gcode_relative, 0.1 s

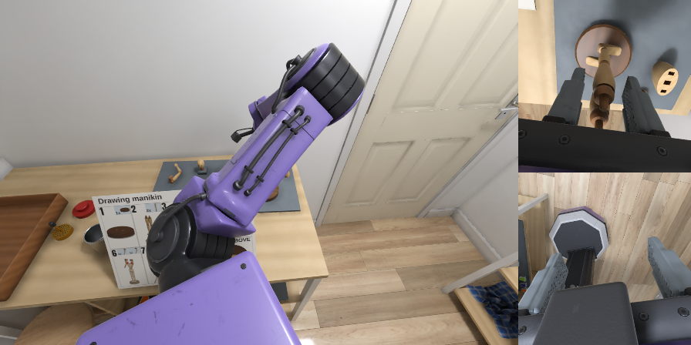R 435 -300 371, 0 0 -100, 0 -100 0, 94. L 364 564 173, 0 0 -100, 46 89 0, 44. Base. Head 62 47. Camera 88 71 723, 32 61 -73, 88 -47 0

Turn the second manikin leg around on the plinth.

T2 G91 G1 X0.1 Y0.2 Z-0.3
